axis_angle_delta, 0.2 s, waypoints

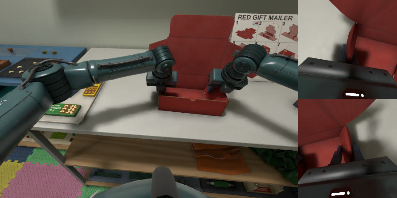R 564 -226 43, 46 2 -89, -6 -100 -6, 32. L 576 -7 22, 43 -2 -90, -4 -100 1, 10. Base. Head 5 43. Camera 108 7 396, 73 6 -68, 9 -100 0

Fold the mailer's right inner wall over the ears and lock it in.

right position: 0.2 0.1 -1.3; rotation: -0.99 0.16 0.03 8.3; gripper: 2.9
left position: 0.0 0.2 -2.7; rotation: 0.42 -0.89 0.17 1.1; gripper: 0.9
base: 0.0 0.0 -0.1
